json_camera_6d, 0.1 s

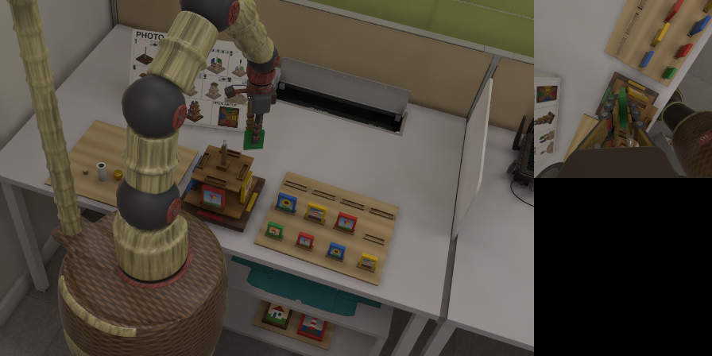R -36 -122 1765, -9 68 73, 19 73 -66, 11. Base. Camera 1454, 9 -68 -73
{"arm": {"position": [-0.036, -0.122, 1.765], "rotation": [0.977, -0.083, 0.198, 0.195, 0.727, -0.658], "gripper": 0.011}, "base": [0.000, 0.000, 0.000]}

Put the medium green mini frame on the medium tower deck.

{"arm": {"position": [-0.076, -0.139, 1.773], "rotation": [0.992, 0.123, 0.019, -0.077, 0.723, -0.686], "gripper": 0.000}, "base": [0.000, 0.000, 0.000]}
